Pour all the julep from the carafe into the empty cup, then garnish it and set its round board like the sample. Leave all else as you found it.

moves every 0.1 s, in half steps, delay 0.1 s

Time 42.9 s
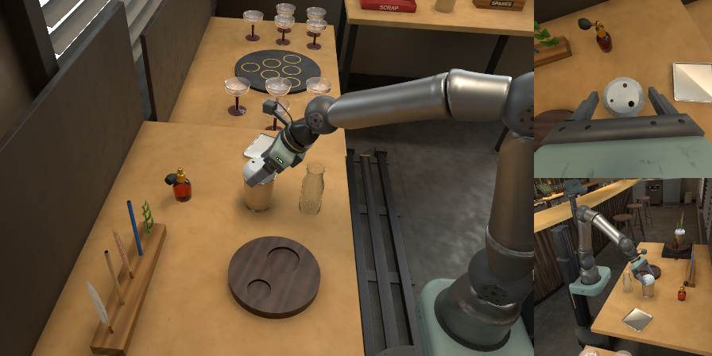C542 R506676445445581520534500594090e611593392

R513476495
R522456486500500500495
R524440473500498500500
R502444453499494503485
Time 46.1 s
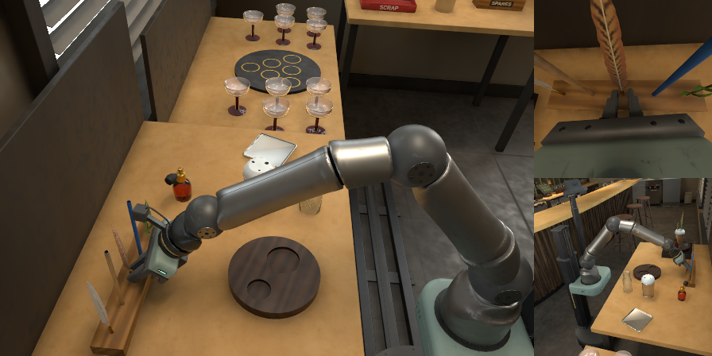C542 R444693382433574501501500600016e566614385

hold
R500500500500500500497
R500500500500500500496
hold
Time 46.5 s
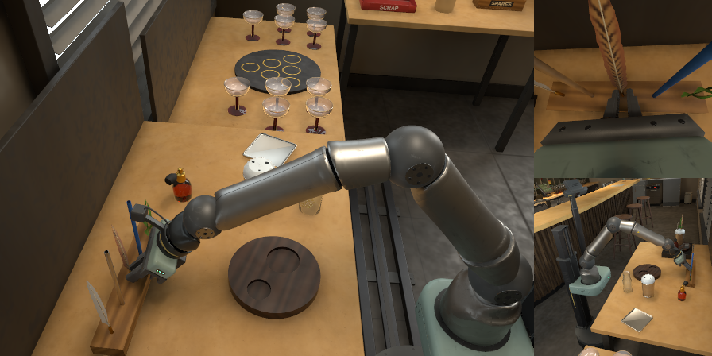C542 R444693383433574501501500600012e566615385

R500500500500500500497
hold
R500500500500500500497
hold
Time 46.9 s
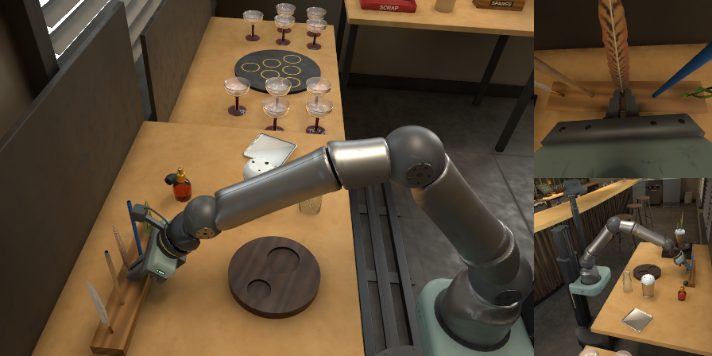C542 R444693383433574500501500600005e566615385

hold
hold
hold
R502500499500500500508
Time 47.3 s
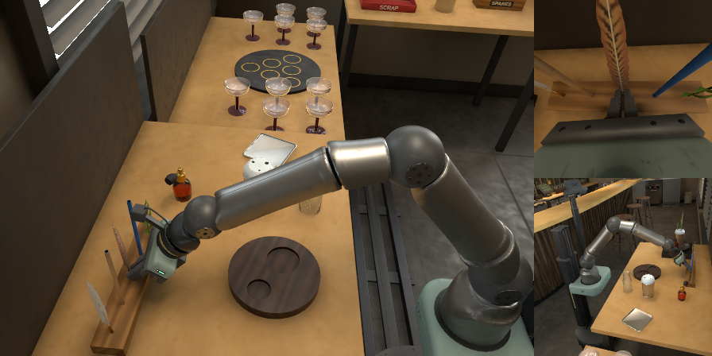C542 R444693383433574500501500600005e566615385

R500494500
R500484500
R500470500
R500458500
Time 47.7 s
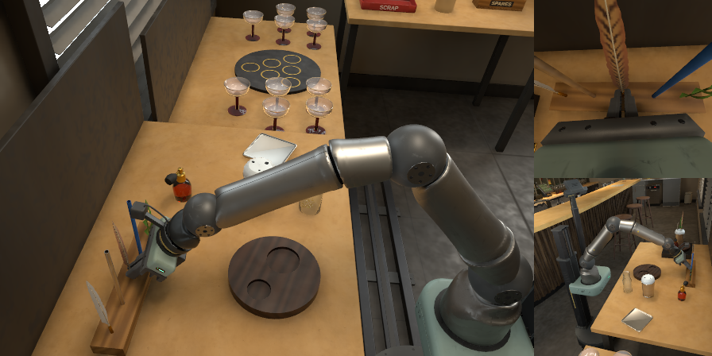C542 R444690383433574501501500600005e567614385

R508450507500502500500
R523448517500506500500
R544454530500510500500
R565466544500514500500
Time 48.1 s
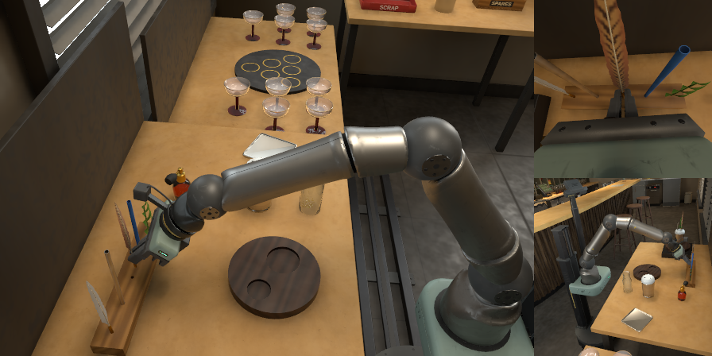C542 R449679386433574503505500600005e575608385

R579474555500518500500
R579476556500520500500
R579478556499520498500
R579476559501520497500
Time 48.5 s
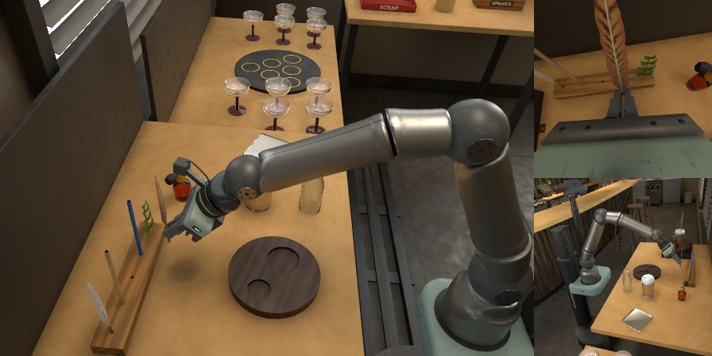C542 R466673398434574512519501598005e590599384

R576476563502520499500
R572474563500518500500
R569472567500518500500
R567472570499520498500
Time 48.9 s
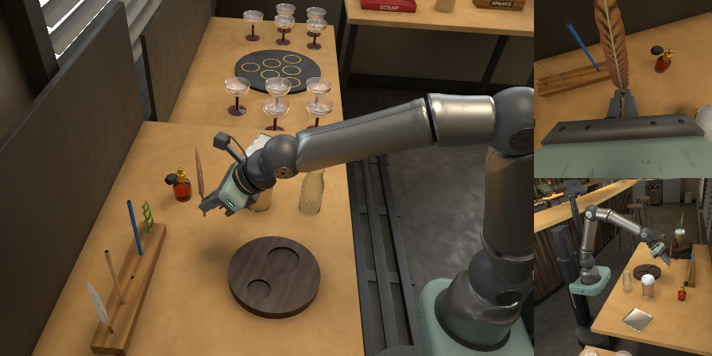C542 R483668412436574522533500594005e604594384

R561472573501520497500
R557470578502520499500
R552470581500520500500
R545470585500518500500
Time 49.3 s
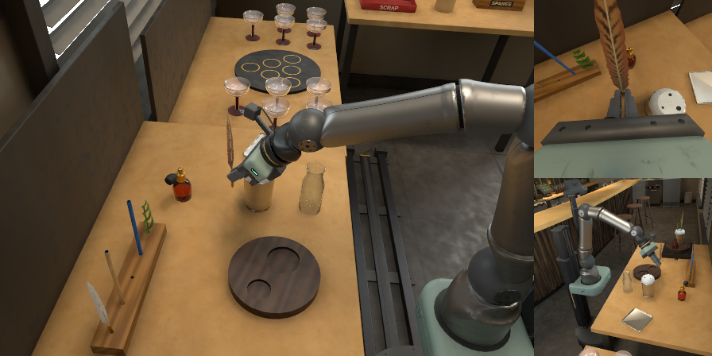C542 R496661429441574531547500588005e613592385

R539474583500518500500
R536480581500518500500
R525496562500514500500
R513518532
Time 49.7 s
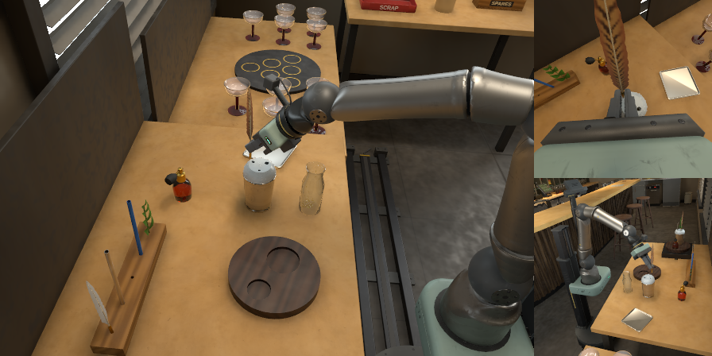C542 R503657446445575538557501582005e615592386

R504524511502502499500
hold
hold
hold
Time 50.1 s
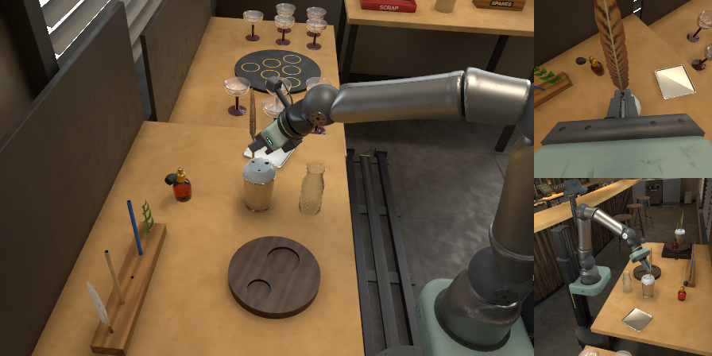C542 R504660447446574539558500581005e614592387

hold
R499506498
R501514497
R501518497
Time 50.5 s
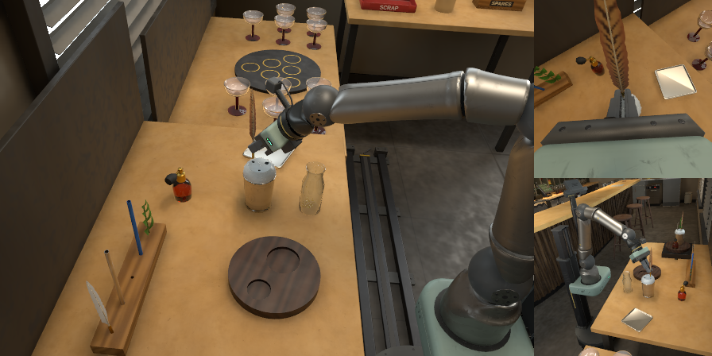C542 R504662447446574539558500581005e614592387

R502518499
R500520500
R500522500
R500520500
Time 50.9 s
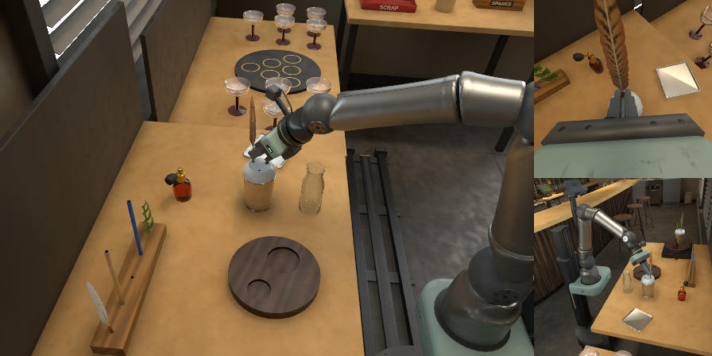C542 R504666447446574539558500581005e612592387

R500514500
R500508500
R500504500
hold
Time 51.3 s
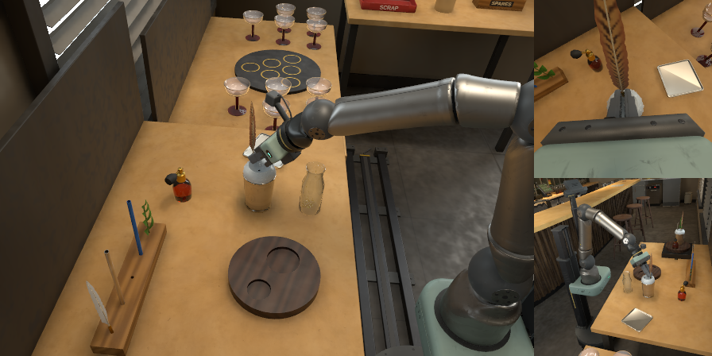C542 R504668447446574539558500581005e612592387

hold
R500500500500500500511
hold
R502500499
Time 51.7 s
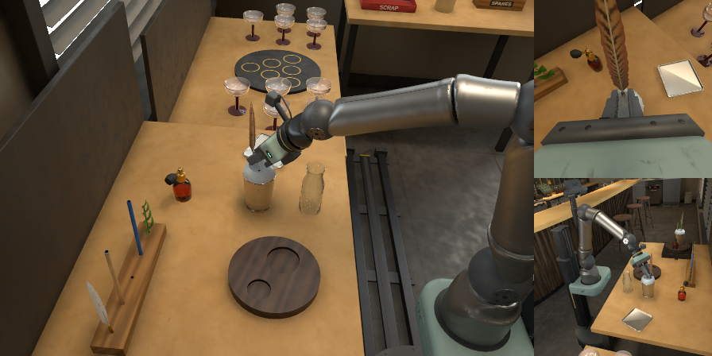C542 R504668447446574539558500581016e612592387

R514492492
R526482476
R528474448500496500500
R516472422500488500503
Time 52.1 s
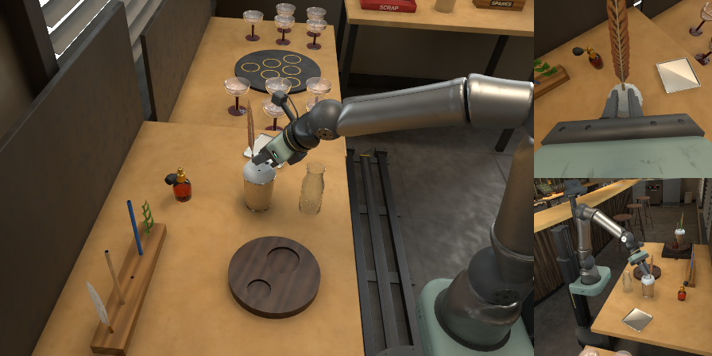C542 R508665441445574538557500582016e619591385

R492478408500482500500
R468488401499480498500
R450492397499478498500
R445490400500476500500
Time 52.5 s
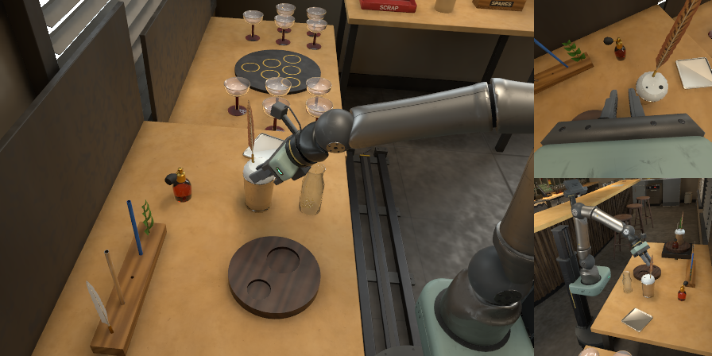C542 R503661420441575530544500590019e622591383

R439490406500476500500
R432490410499476498503
R427490415499476498500
R423490419498476501500
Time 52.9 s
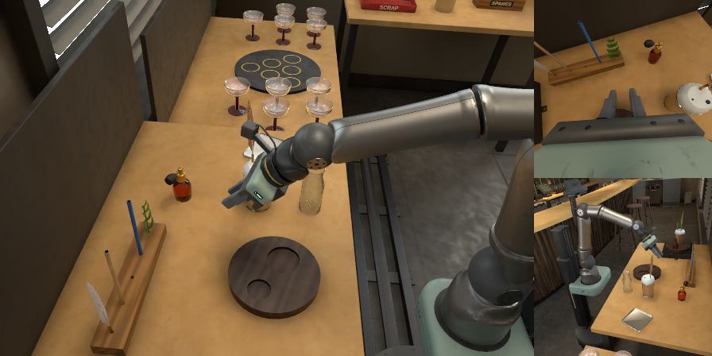C542 R488659400437575518527499596022e612592382

R421492423498476501500
R419492424500476500500
R416492428500478500500
R414492429500478500500
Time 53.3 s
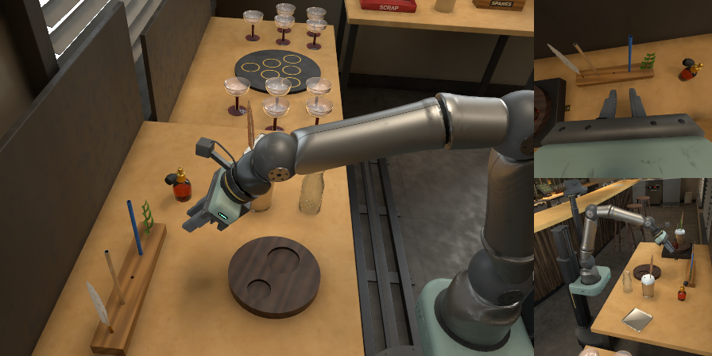C542 R470657383435576507510500599022e597596381

R417494434498478501500
R425494439498478501500e429534508
R441494455500484500500
R459496472501490502500
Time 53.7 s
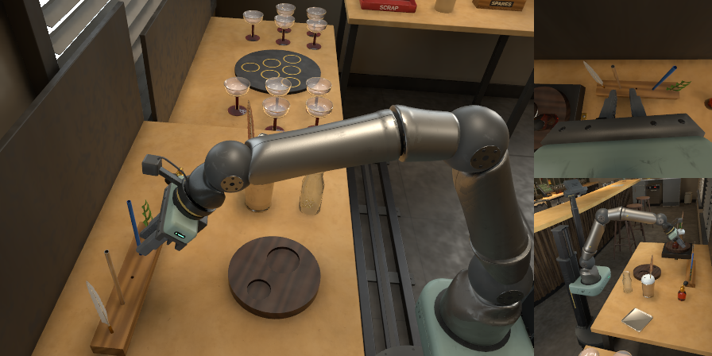C542 R454656370435576497495500600022e582603381

R481496483499494503500
hold
R500500500
hold
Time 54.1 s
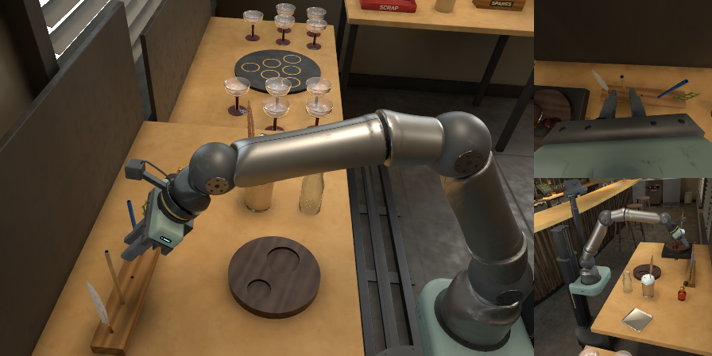C542 R451655368434575495493500600022e579605381

R498502501
R491506500
R479512500500500500497
R468518500
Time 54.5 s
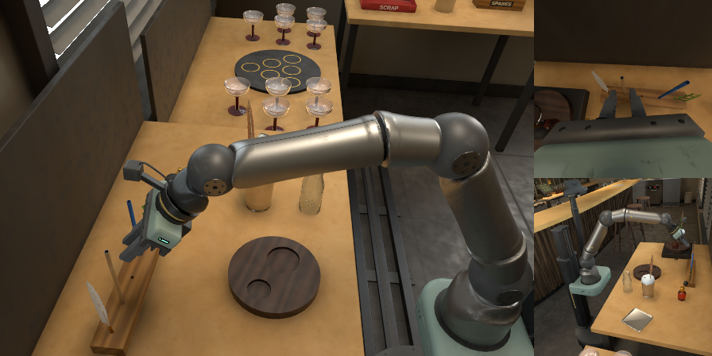C542 R449657368435575495493500600019e577606381

R461520499500500500497
R465518499
R476514497
R488506500
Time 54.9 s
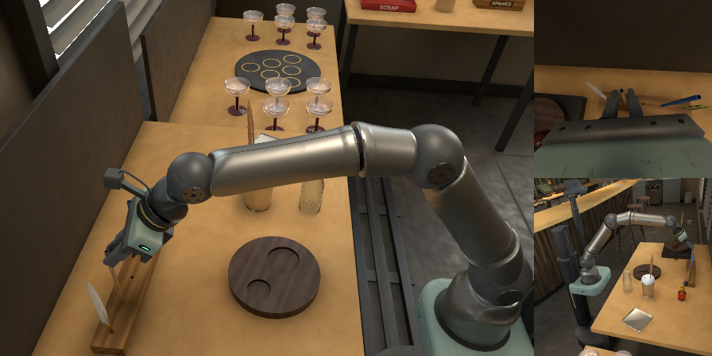C542 R442661368435576495493500600016e570611381

hold
hold
R500500500500500500497
R499500498500500500496
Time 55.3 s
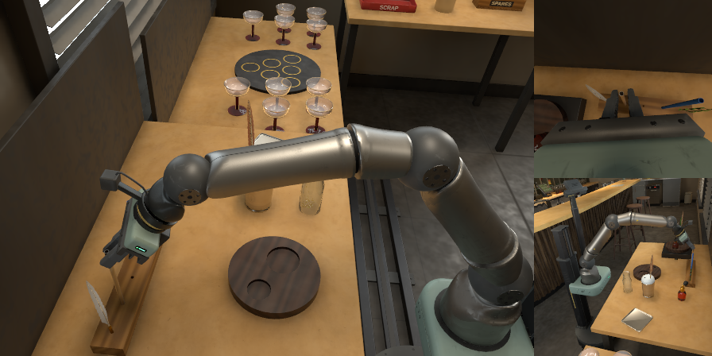C542 R442661368435576495493500600013e570612381

hold
R500500500500500500497
hold
R500500500500500500497
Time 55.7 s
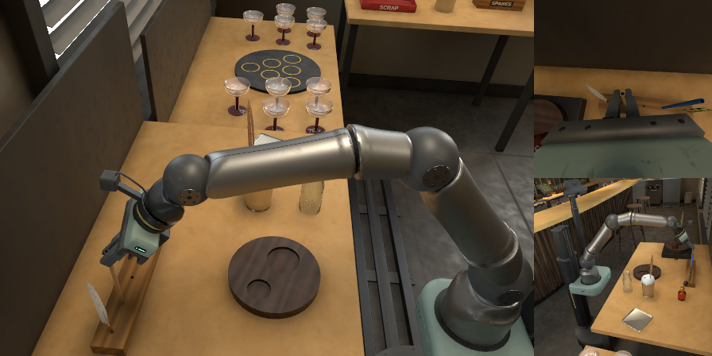C542 R441661368435576495493500600009e570612380

R500500500
hold
hold
hold
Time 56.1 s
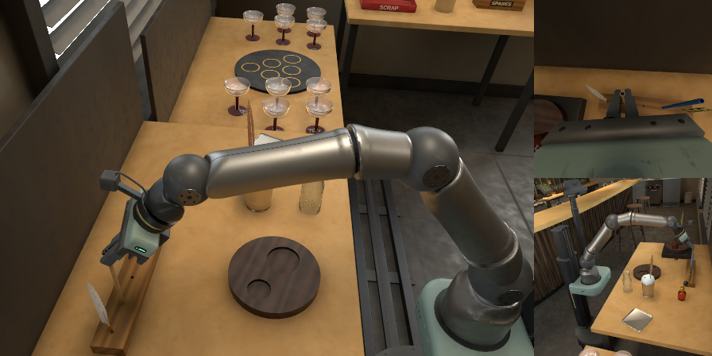C542 R441661368435576495493500600007e570612380

R500488500
R500476500
R500464500
R504456503
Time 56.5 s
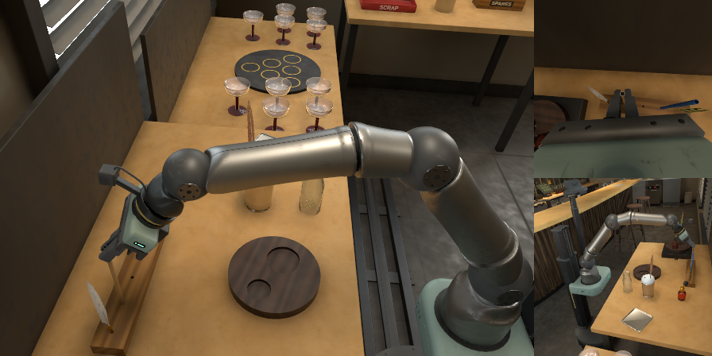C542 R441656368435576495493500600007e570612380

R517448514500504500500
R536448528500508500500
R557458544500512500500
R573472558500516500500
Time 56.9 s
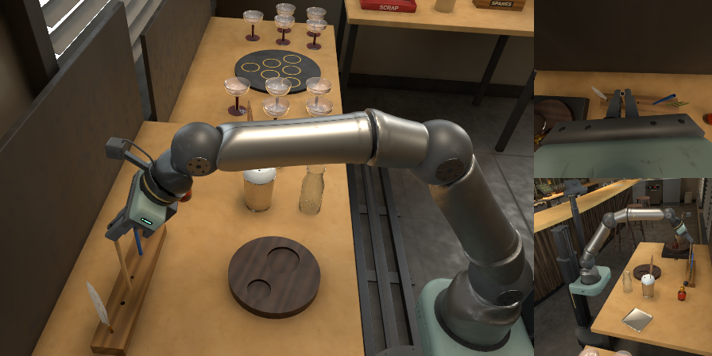C542 R449646373434576498498500600007e577606381

R581478563502518499500
R582478564502518499500
R580478565500518500500
R578476566500518500500
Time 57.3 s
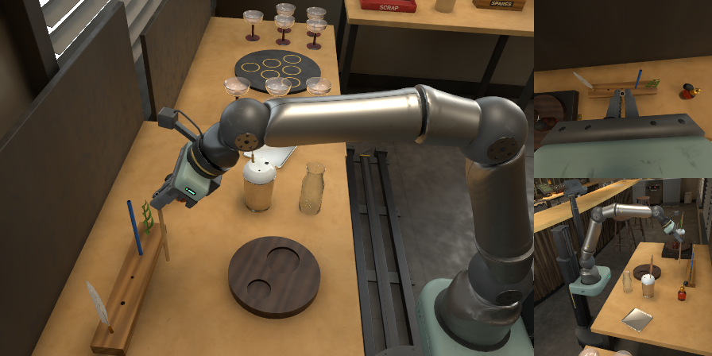C542 R467641388435575508512500599007e596597383

R576476567499518498500
R574476571499518498500
R572474572502518499500
R569474574502518499500
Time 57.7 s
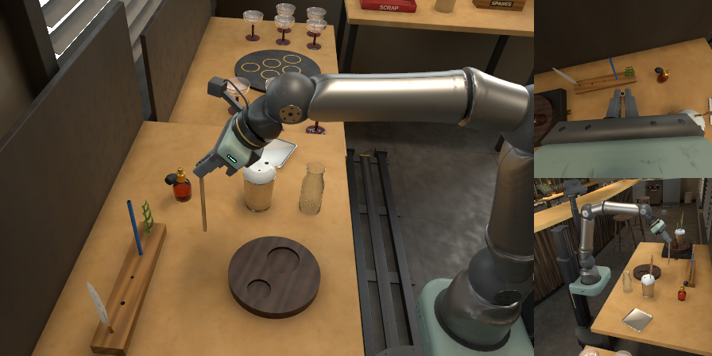C542 R483635403436575517525500597007e610592383

R565474576500518500500
R564474579500518500500
R559472582499518498500
R555472586499518498500
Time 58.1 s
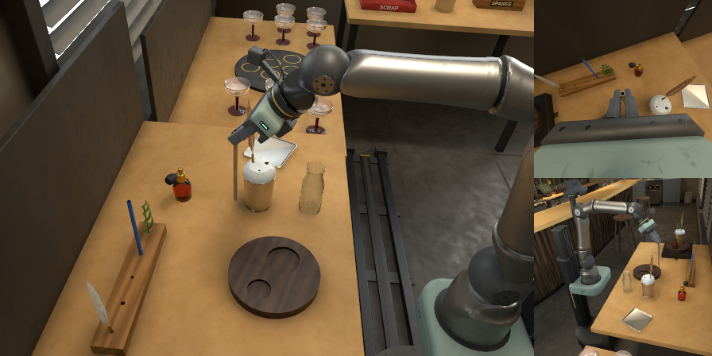C542 R497630420439575525538500592007e620591383

R550472589502518499500
R546472591502518499500
R540480588500516500500
R537488578500514500500
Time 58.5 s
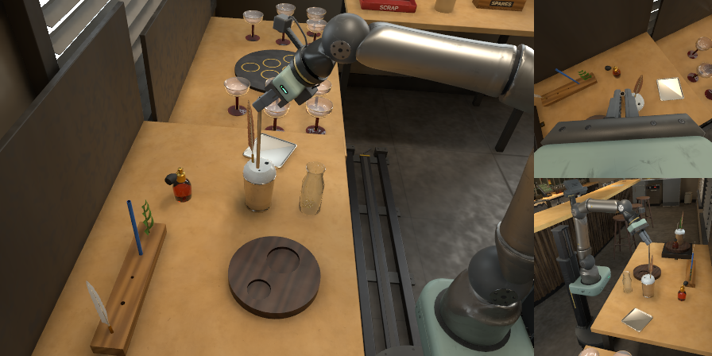C542 R507624440443576533550500587007e623591384

R525508550500510500500
R510524522
R501520506502502499500
hold
